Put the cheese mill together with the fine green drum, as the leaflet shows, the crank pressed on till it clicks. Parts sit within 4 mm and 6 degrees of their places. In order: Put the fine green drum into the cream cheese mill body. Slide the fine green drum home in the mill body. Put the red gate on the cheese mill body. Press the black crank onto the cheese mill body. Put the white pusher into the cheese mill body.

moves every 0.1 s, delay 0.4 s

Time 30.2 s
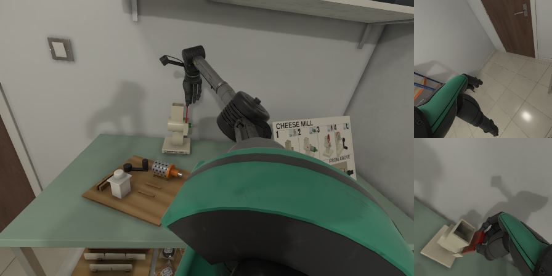C528 R484563449503600501493499600016t515529624i521571625m504549624r488556622l472557609e524539352 L392498207500600500595500470096t515512623i521394624m504394625r487393622l472396602e426511142 E427526

R500514500
R500509500
hold
hold
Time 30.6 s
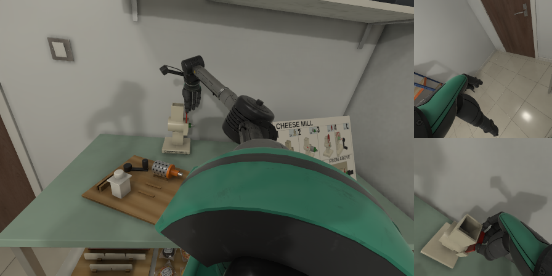C528 R484572449503600501493499600016t515529624i521571625m504549624r488556622l472557609e527541352 L392498207500600500595500470096t515512623i521394624m504394625r487393622l472396602e426511142 E427526

R500500500
hold
hold
hold
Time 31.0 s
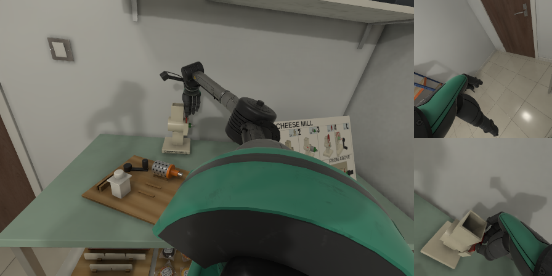C528 R484575449502600501493499600016t515529624i521571625m504549624r488556622l472557609e529541352 L392498207500600500595500470096t515512623i521394624m504394625r487393622l472396602e426511143 E427526

Rt501506499i500494499
R500499500t500499500i500499500
Ri500501500m500501500r500501500l500501500
Rt500499500i500502500m500502500r500502500l500502500
Rt500499500i500502500m500503500r500503500l500503500
R500498500t500497500i500503500m500504500r500504500l500504500
R501489499t500492500i500508500m500513501r500509499l499512500
R501479498t500490500i500511500m500522502r500513500l500514501
R500469491500501500500i500507500l500514500
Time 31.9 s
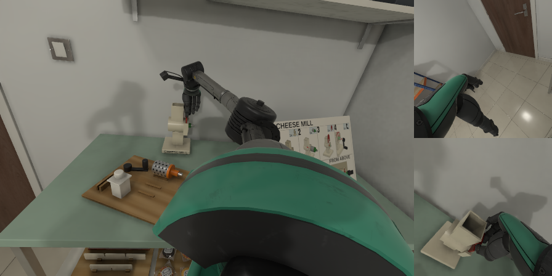C528 R484575449502600501493499600019t515527625i521573626m504550624r488556622l472558609e529541352 L392498207500600500595500470096t515512623i521394624m504394625r487393622l472396602e426511142 E427526

R497464483501502500500t501496500i500502500m500514501r500511500l501510500
R486469472502505500500i500497500r500507500
R473481463503507500500i500496500r500505500
R465495459504508500500i500495500
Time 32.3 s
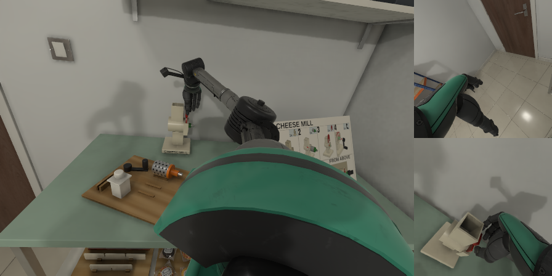C528 R484571448502600501493499600036t514521625i521580626m504562625r488565621l471569610e528540352 L392498207500600500595500470096t515512623i521394624m504394625r487393622l472396602e426511142 E427526

R462506459503509500500i500496500
R462515460503508500500t500501500
R463522462502507500500
R465527464502506500500
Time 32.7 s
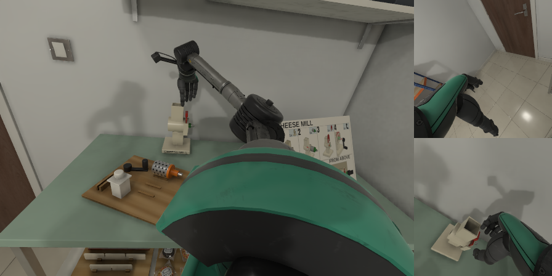C528 R478559438502600504499496600047t515517625i521581626m504576626r488576622l472579610e532539351 L392498207500600500595500470096t515512623i521394624m504394625r487393622l472396602e426511143 E427526

R465530465502506500500
R467533466502506500500
R469535467502506500500
R470537469502506501500e477506503
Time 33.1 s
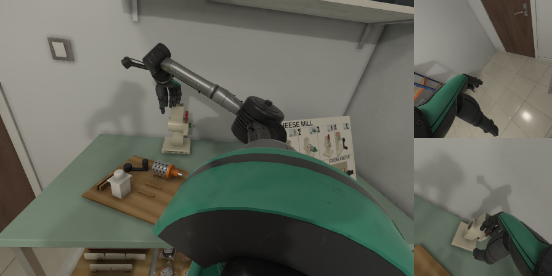C528 R463564421503600510511490599045t515517625i521577626m504576626r488577622l472579610e532540351 L392498207500600500595500470096t515512623i521394624m504394625r487393622l472396602e426511143 E427526

R471539470502506501500
R473538473502505500500
R476538474501504500500
R482532481
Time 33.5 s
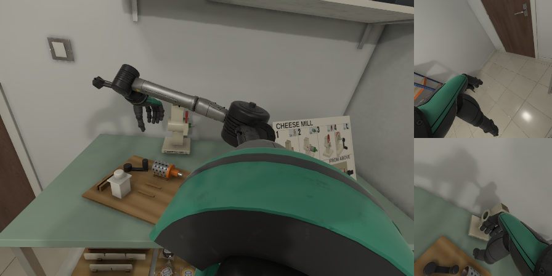C528 R449578407504599513519486597044t515517625i521577626m504576626r488577622l472579610e525544352 L392498207500600500595500470096t515512623i521394624m504394625r487393622l472396602e426511143 E427526

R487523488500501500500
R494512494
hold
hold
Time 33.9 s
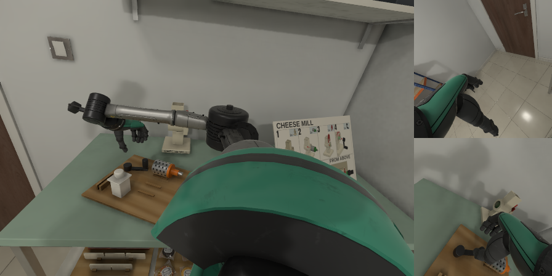C528 R438594395504599516527484595044t515517625i521577626m504576626r488577622l472579610e515547352 L392498207500600500595500470096t515512623i521394624m504394625r487393622l472396602e426511143 E427526

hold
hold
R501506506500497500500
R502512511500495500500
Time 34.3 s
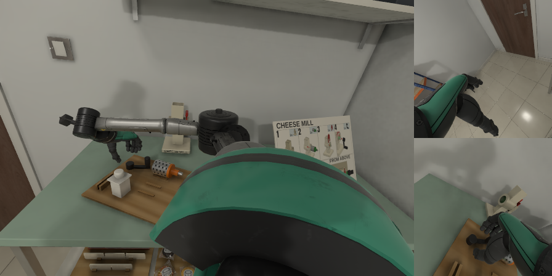C528 R435600392504599516528483595044t515517625i521577626m504576626r488577622l472579610e511549352 L392498207500600500595500470096t515512623i521394624m504394625r487393622l472396602e426511143 E427526

R502516511500495500500
R501518508500497500500
R501519506
R501518504t500503500i500496500m500497500r500497500l500499500
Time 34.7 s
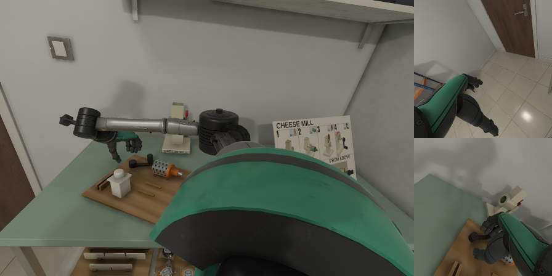C528 R435601393504599516526484595044t515517625i521577626m504576626r488577622l472579610e511549352 L392498207500600500595500470096t515512623i521394624m504394625r487393622l472396602e426511143 E427526

R501516503t500505500i500494500m500494500r500495500l500497500
R501514502t500505500i500494500r500495500
R501510500t500505500i500493500m500495501r500495500l500497500
Rt499505500i500493500m500496501r500495500l500496500
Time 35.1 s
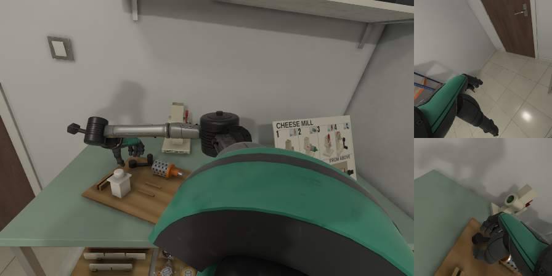C528 R435609397504599516522484596044t515517625i521577626m504576626r488577622l472579610e512551352 L392498207500600500595500470096t515512623i521394624m504394625r487393622l472396602e426511143 E427526

Rt499505500i500493500r500495500
Rt500505500i500498500r500495500l500496500
Rt500505500i500499499m500496501r500495500l500496500
Rt500505500r500495500l500496500
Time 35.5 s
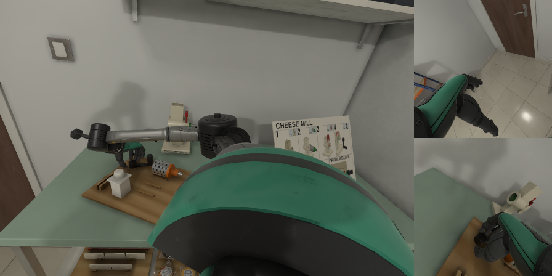C528 R435612398503598517522482596034t516522625i521570626m504572625r488571622l472576610e511552352 L392498207500600500595500470096t515512623i521394624m504394625r487393622l472396602e426511143 E427526

Rt500505500r500494500l500495500
Rt500505500r500494500l500495500
Rt500505500r500494500l500494500
Rt500505500m500501501r500494500l500494500
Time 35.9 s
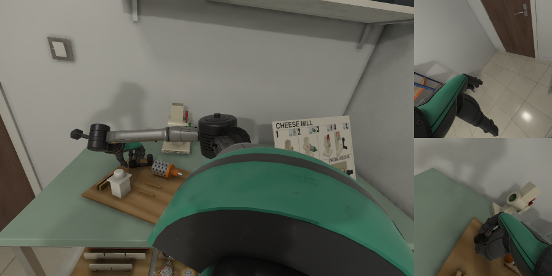C528 R435612398503598518522482596026t515528625i521568626m504571625r488565622l472571610e511552352 L392498207500600500595500470096t515512623i521394624m504394625r487393622l472396602e426511143 E427526

Rt500505500r500494500l500494500
Rt500505500r500495500l501494500
Rt500505500i500499500m500501501l501494500
Rt500503499i500498500r500508500l500502500
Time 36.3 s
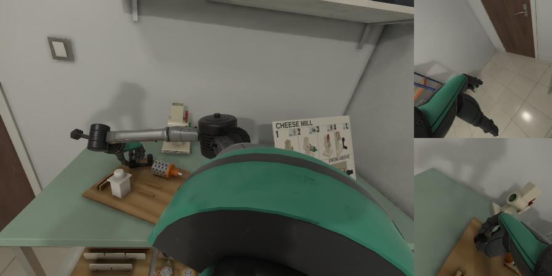C528 R436612398504598518522482596020t515535625i521568625m504571625r488557622l472564610e511552352 L392498207500600500595500470096t515512623i521394624m504394625r487393622l472396602e426511143 E427526

Rt500507497i499495499m500499501r500514500l500510499
hold
hold
Rl500502500
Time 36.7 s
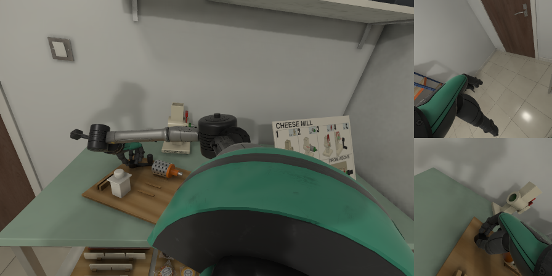C528 R435612398504598518522482596017t515539625i521569626m504573624r488552622l473558610e511552352 L392498207500600500595500470096t515512623i521394624m504394625r487393622l472396602e426511143 E427526

R500505500t500502499i500495499l500501500
R500496500499500500500t500493500i500499499m500500501r500504500l500504501
R501486500499499500500t500481501i500504499m500502501r500509500l500509500
R502477500499496501500t500476501i500508500m500504500r500510500l500510500
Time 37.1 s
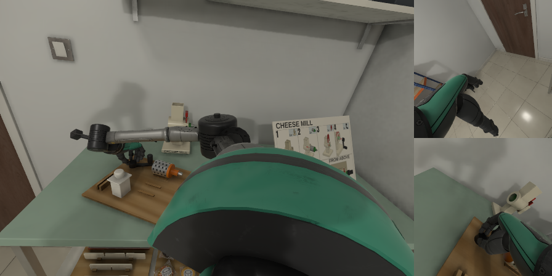C528 R435612398503598518522482596014t515542624i521569626m504573624r487565622l473567609e511552352 L392498207500600500595500470096t515512623i521394624m504394625r487393622l472396602e426511143 E427526

R504475500498492501500t500481501r500508500
R506479499497490500500
R506485500496490500500i500502500
R505490501497491500500l500501500
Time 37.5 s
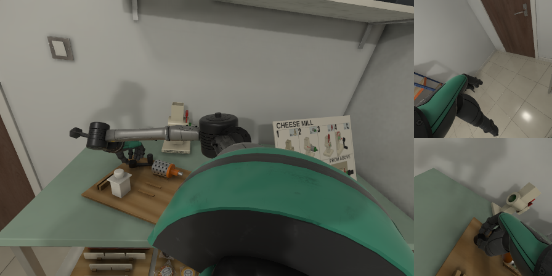C528 R436608397504598517521483596025t515532624i521570625m504574625r487571622l472573609e514550352 L392498207500600499595500470096t515512623i521394624m504394625r487393622l472396602e426511142 E427526

R503493501498493500500
R502496500
hold
hold
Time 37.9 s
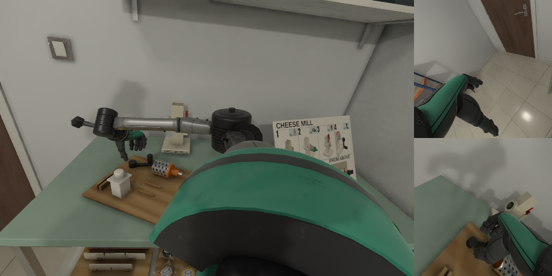C528 R437601397501599514509486599043t515518625i521576625m504576625r487577622l472578609e519547352 L392498207500600500595500470096t515512623i521394624m504394625r487393622l472396602e426511143 E427526

hold
hold
hold
hold
